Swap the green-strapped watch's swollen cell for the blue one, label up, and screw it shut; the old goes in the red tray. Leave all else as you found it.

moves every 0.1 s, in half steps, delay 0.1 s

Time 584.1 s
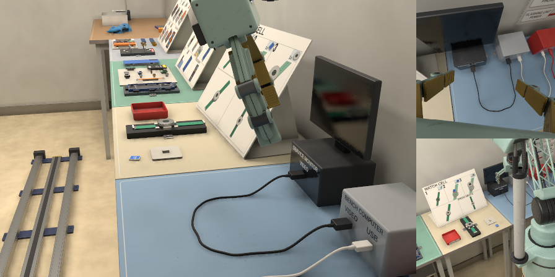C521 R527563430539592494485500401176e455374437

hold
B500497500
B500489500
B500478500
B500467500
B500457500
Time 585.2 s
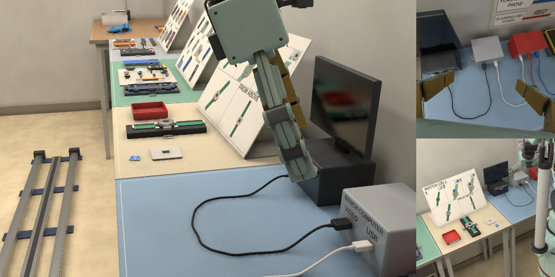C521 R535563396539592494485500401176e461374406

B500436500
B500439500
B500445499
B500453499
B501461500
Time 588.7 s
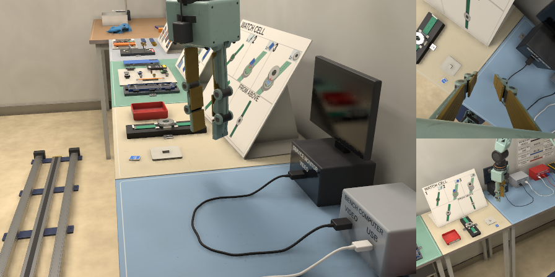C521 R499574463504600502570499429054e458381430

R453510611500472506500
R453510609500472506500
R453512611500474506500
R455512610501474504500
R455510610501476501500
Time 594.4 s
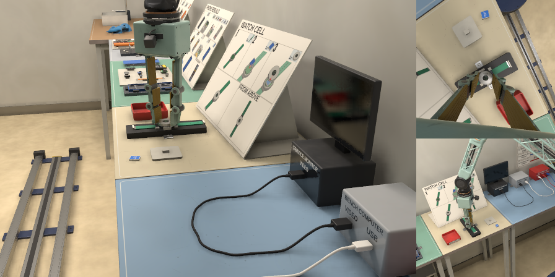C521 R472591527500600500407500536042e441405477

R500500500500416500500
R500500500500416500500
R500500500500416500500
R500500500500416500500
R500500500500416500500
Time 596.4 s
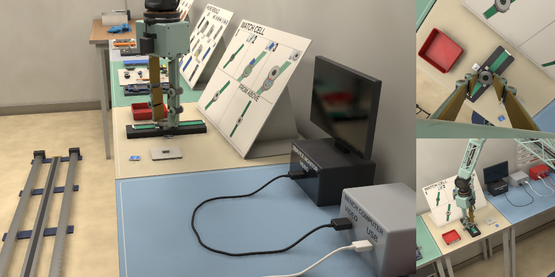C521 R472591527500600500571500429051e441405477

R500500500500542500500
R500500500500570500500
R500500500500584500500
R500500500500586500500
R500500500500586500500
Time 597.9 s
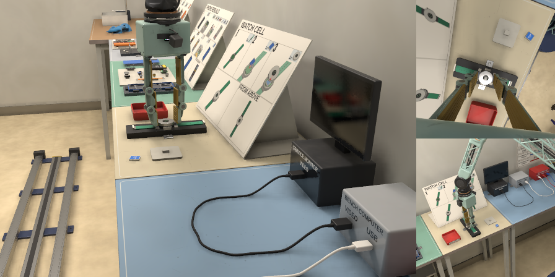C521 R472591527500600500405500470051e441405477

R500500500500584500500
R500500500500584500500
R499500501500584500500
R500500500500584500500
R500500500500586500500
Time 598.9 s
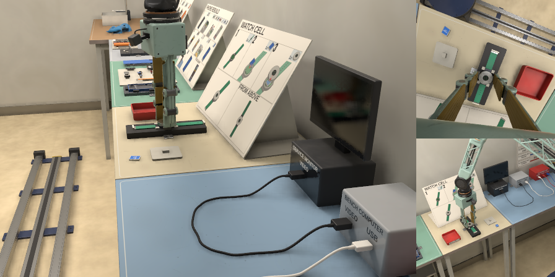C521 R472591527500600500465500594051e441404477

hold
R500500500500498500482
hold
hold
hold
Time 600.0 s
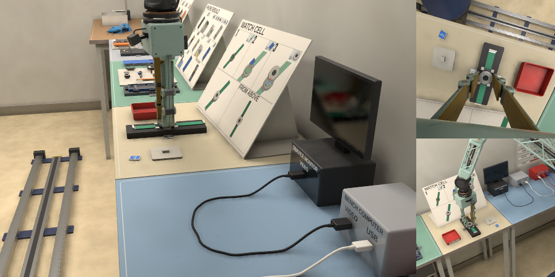C521 R472591527500600500457500590042e441404477

R500500500500416500500
R500500500500416500500
R500500500500414500500
R500500500500414500500
R500500500500416500500
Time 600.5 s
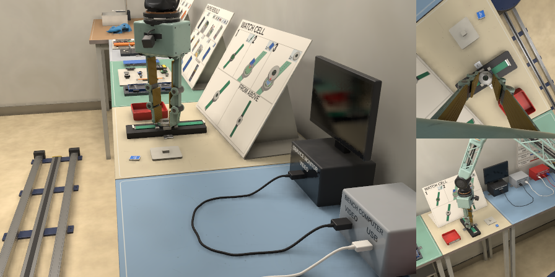C521 R472591527500600500406500535042e441404476

R500500500500416500500
R500500500500416500500
R500500500500414500500
R500500500500416500500
R500500500500416500500
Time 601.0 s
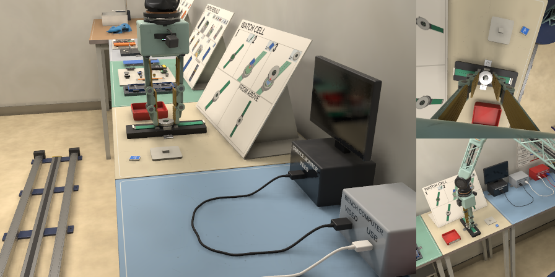C521 R472591527500600500406500467042e441404476

R500500500500414500500
R500500500500414500500
R500500500500416500500
R500500500500416500500
R500500500500416500500
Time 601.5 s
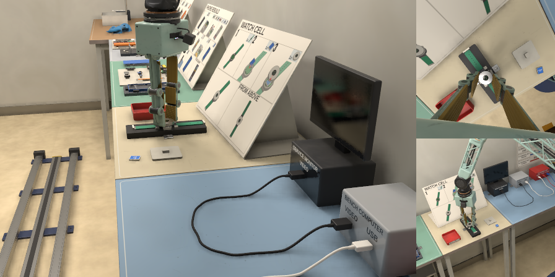C521 R472591527500600500455500410042e441405477

R500500500500416500500
R500500500500416500500
R500500500500414500500
R500500500500414500500
R500500500500414500500
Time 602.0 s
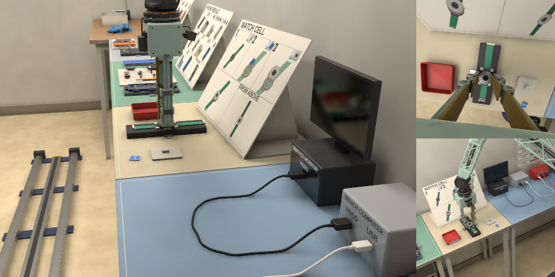C521 R472591527500600500530500405042e441405477

R500500500500432500510
R500500500500464500509
R500500500500490500500
hold
hold
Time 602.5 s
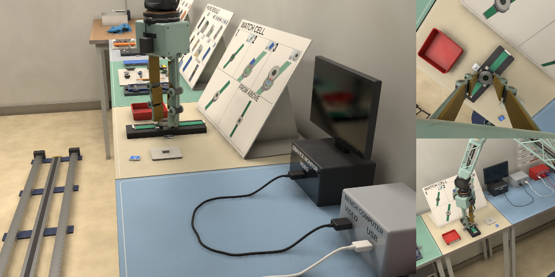C521 R472591528500600500571500429051e441405477

hold
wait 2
R500500500500534500500
R500500500500568500500
R500500500500586500500
R500500500500586500500
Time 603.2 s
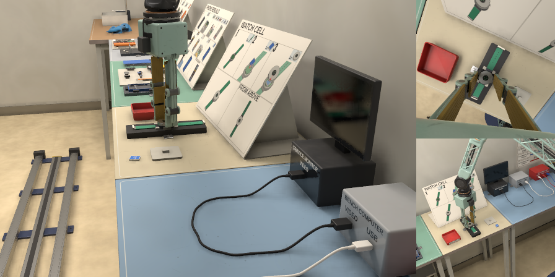C521 R472591528500600500545500411051e441405477

R500500500500584500500
R500500500500584500500
R500500500500584500500
R500500500500584500500
R500500500500586500500
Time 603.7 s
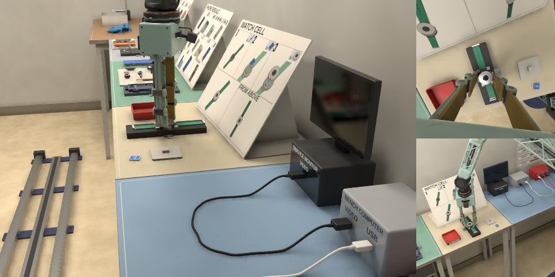C521 R472591528500600500470500405051e441404477

R500500500500586500500
R500500500500584500500
R500500500500584500500
R500500500500584500500
R500500500500586500500
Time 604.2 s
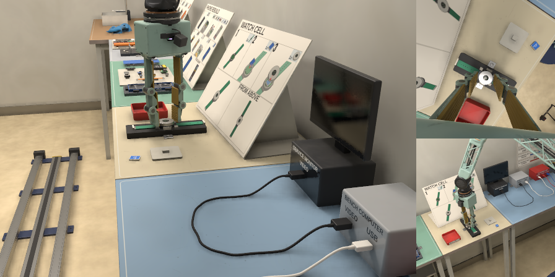C521 R472591528500600500409500460051e441404476

R500500500500584500500
R500500500500584500500
R500500500500584500500
R500500500500586500500
R500500500500586500500
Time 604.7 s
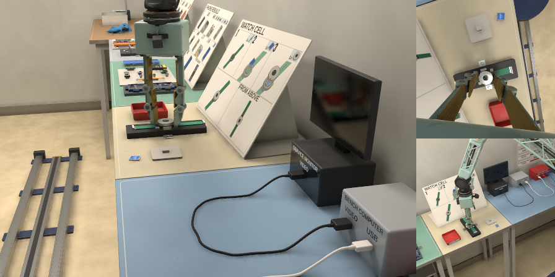C521 R472591527500600500404500527051e441404476

R500500500500584500500
R500500500500584500500
R500500500500584500500
R500500500500584500500
R500500500500564500500
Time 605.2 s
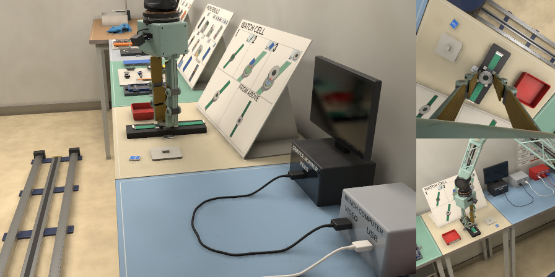C521 R472591527500600500457500590051e441404477

hold
R500500500500506500500
R500500500500500500482
hold
hold
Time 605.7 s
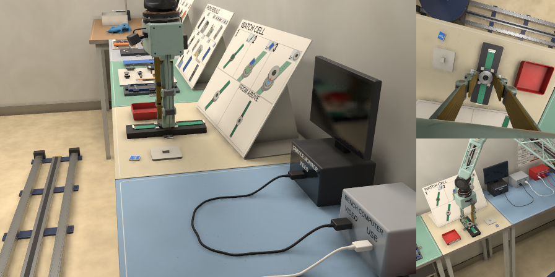C521 R472591528500600500470500595050e441404477

hold
hold
hold
hold
R500500500500478500500
R500500500500444500500
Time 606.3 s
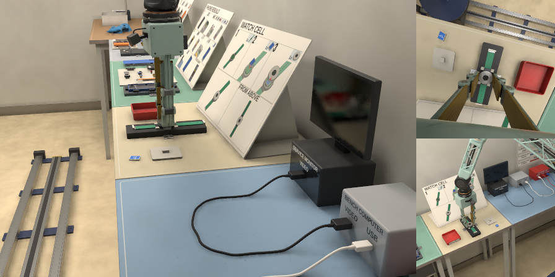C521 R472591528500600500469500595042e441404477

R500500500500422500500
R500500500499416501500
R500500500499416501500
R500500500500416500500
R499500499501414499500
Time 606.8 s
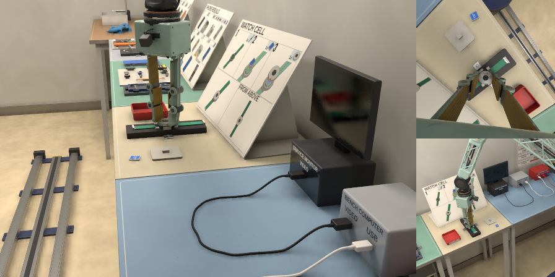C521 R472591528500600499414500552042e441405477

R500500500500414500500
R500500500500416500500
R500500500500416500500
R499500499500416500500
R500500500500416500500
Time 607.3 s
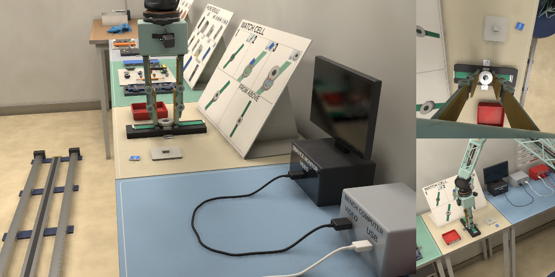C521 R472591528500600500403500477042e441404476

R500500500500414500500
R500500500500414500500
R500500500500416500500
R500498500500416500500
R500498500500416500500
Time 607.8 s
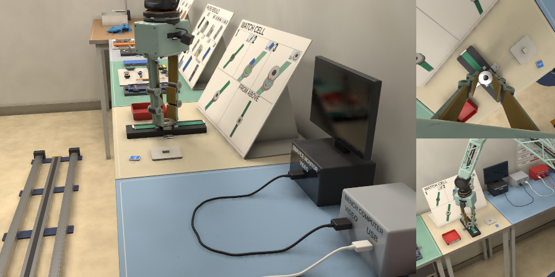C521 R472591528500600500446500416042e441404476

R500498500500414500500
R500498500500414500500
R500498500500416500500
R500498500500416500500
R500500500500416500500
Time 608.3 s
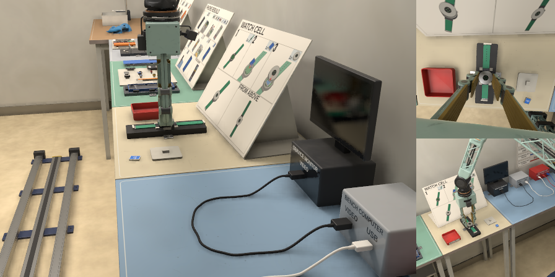C521 R472590527500600500520500402042e441404476

R500498500500416500500
R500498500500426500500
R500496500500456500500
R500492500
R500488500
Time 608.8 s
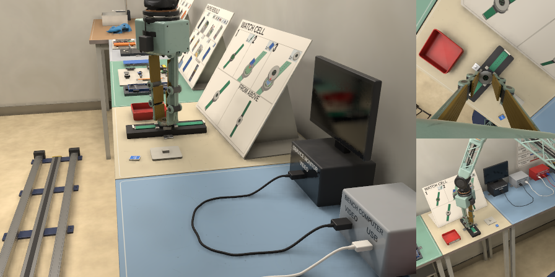C521 R472590528500600500571500429042e441404476

R500484500500500500500
R500486500
R500490500
hold
hold
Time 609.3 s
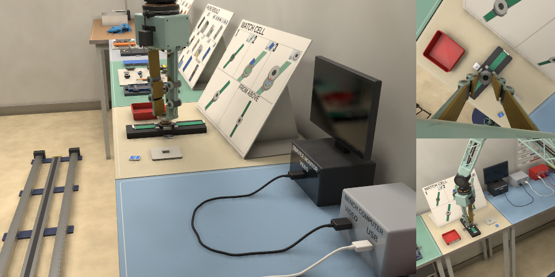C521 R472587527500600500571500429042e440402475

R523494478500510500500
R546490455500522500500
R563492439501530501500
R566500436500532500500
R562510440499534499500
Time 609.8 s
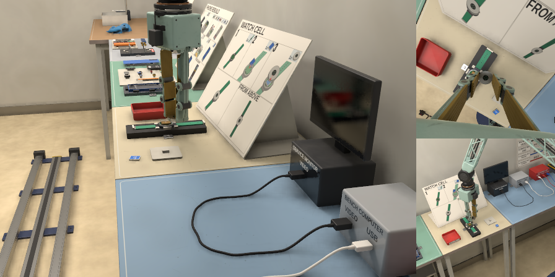C521 R481586518500600501558501419042e445400469

R553520448499534499500
R535540465499530499500
R522554480497524500500
R509548492497514497500
R503530497499504496510
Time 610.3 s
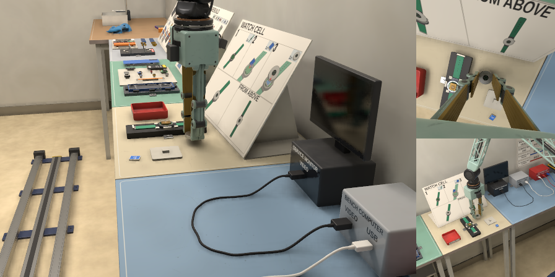C521 R491596508499600500535500406042e457406466

R499512499500500497500
hold
hold
hold
hold
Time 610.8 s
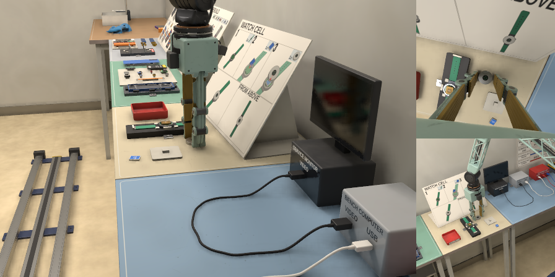C521 R491597508500600500535500406053e458407467

R499474501502500496500
R497452503502502490474
R493446504503502483500
R491464508504502480500
R490478510502504479500
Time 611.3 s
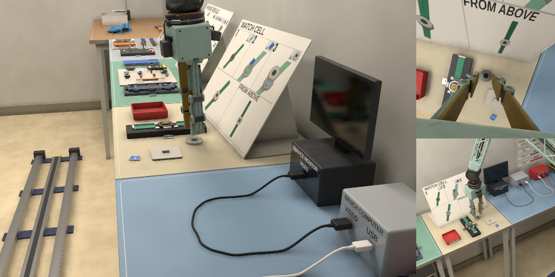C521 R490588509510600503533499406030e450399465

R490482510504504480500
R491488508502502485500
R491492508502502487500
R491492508502502487500
R491494508503502486500
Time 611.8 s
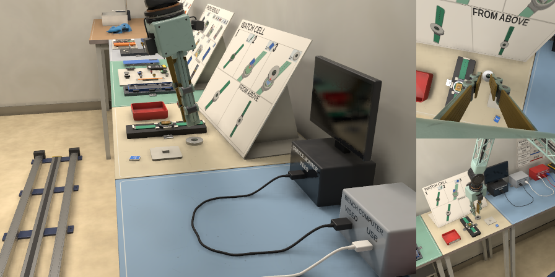C521 R488585511522597505531498405027e443395466

R491494508503502486500
R491496508502502487500
R490498507502502487500
R488496511503502486500
R485498514505502482500
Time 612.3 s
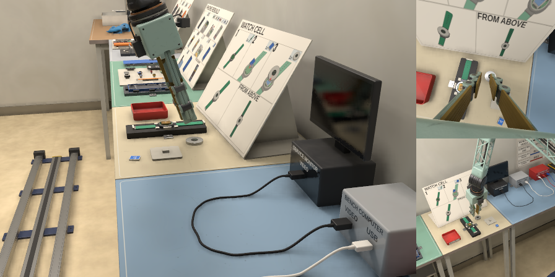C521 R486584513533594507529497404027e436395469

R482498516507504478500
R475500520508504473500
R469498526508504468500
R463500531510504464500
R459502535511506462500
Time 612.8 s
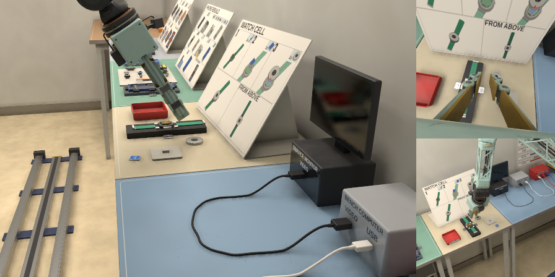C521 R479584519555583512526497403027e421399481

R456504538513506461500
R456508535511506459500
R468516527511504462500
R480520516508504468500
R491514505505502479500
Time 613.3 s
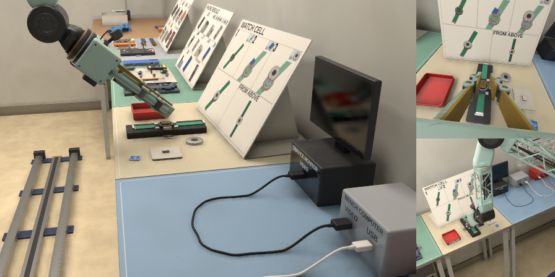C521 R470586527576563517522500402027e405413498

R496506501
hold
hold
hold
hold
R501510499
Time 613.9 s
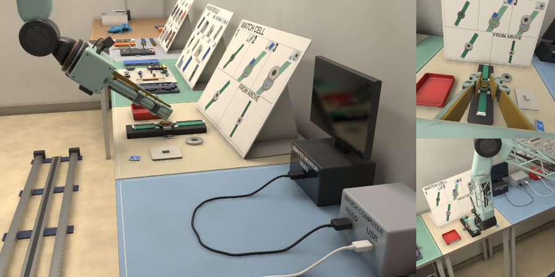C521 R469587527580558517521500402027e400420504

R501520499
R503522500
R501516499
hold
hold
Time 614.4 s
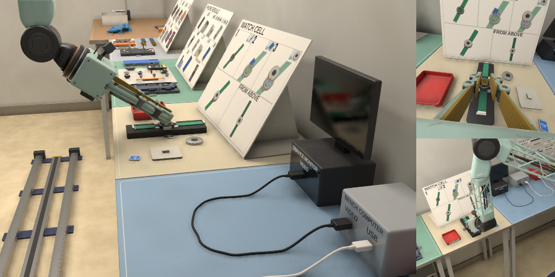C521 R470591527580558517521500402027e401424506

hold
R500502500500500500490
hold
hold
hold
R500502500499500501493
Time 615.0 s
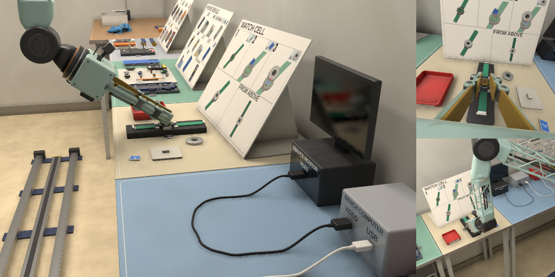C521 R470591527580557517521500402020e401424506

hold
hold
hold
R498486504
R494470514500500500500
R481466545
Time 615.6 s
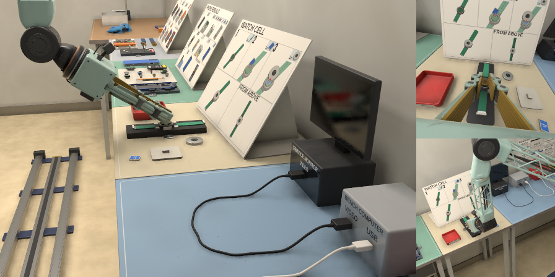C521 R470590527580557517521500402019e401423506

R467476577
R460490598500500497500
R459496600502500496500
R461502602
R462506598503496497500
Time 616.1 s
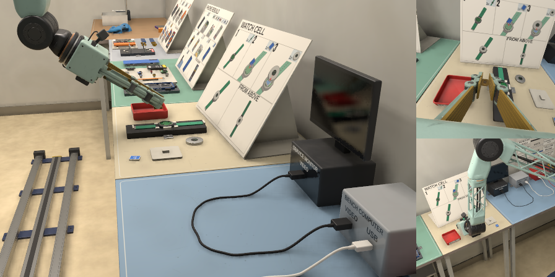C521 R462585546581557515520499402019e391422506

R469512581
R477520560
R488516531
R497506511
hold
